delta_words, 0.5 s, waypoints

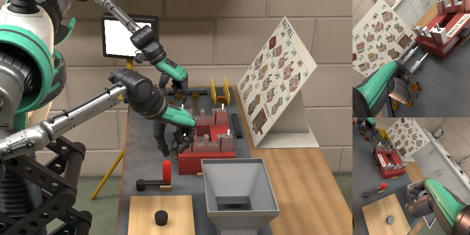R -8 655 1030, 0 100 0, 80 0 60, 18, tips 15 31 124, 23 63 125, 6 64 125, -10 40 66, -21 39 60. L -4 789 1528, -1 100 0, -97 -1 23, 24, tips 15 -19 125, 15 -73 125, 7 -44 74, -10 -40 66, -22 -40 59. Base. Camera 858, 0 49 87, 100 0 0

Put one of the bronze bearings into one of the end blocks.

R down 1 open 1t500501500r500500500l499500500 L right 2 down 36 away 3 tipaway 0 open 1t500500500i500500500m500500500r500500500l500500499 B500500500
